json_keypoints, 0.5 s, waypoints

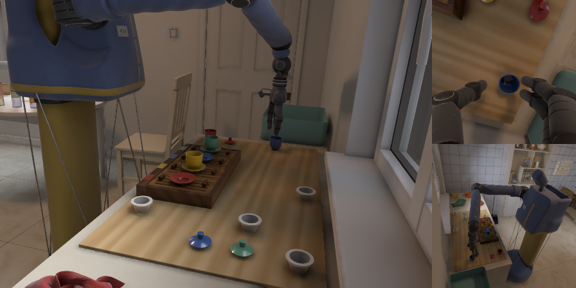R 774 94 116, -1 0 -100, -18 98 0, 67, tips 0 -46 176, 15 44 178, -15 44 178. Base. Camera 761 -1347 475, -16 94 -30, 98 18 4
{"arm": {"points": [775.1, 94.1, 235.7, 781.5, 50.9, 115.7, 765.9, 137.0, 115.7], "thumb": [0.0, -45.8, 176.4], "index": [15.2, 44.2, 178.0], "middle": [-15.2, 44.2, 178.2]}, "base": [0.0, 0.0, 0.000]}

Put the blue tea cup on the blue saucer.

{"arm": {"points": [783.7, 108.3, 229.1, 791.7, 65.2, 109.1, 775.8, 151.6, 109.2], "thumb": [0.0, -45.6, 176.4], "middle": [-15.2, 44.9, 178.2]}, "base": [0.2, 0.3, 0.000]}
